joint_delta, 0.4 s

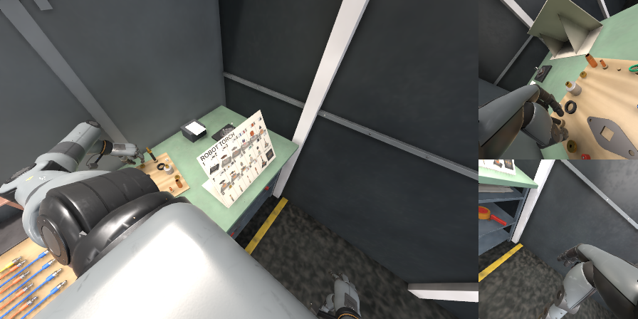R joints -47 16 -28 122 -22 -39 30, 293 -197 834, 1 1 -100, 100 0 1, 96, tips 17 -13 122, 29 106 123, 6 107 125, -18 107 121. L joints -35 62 32 51 117 -68 -103, 155 759 910, 9 13 -99, -91 41 -3, 11, tips 17 -27 124, 25 -65 125, 6 -44 75, -13 -40 67. Torso joints 798. Base. Head 40 52. Camera 107 49 1546, 48 40 -78, 64 -77 0

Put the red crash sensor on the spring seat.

R501499500499499500500500t500500500i500500500m500500500r500500500 L429446501576511757661501t500500500i500500500m500500501r500500501 B500500500
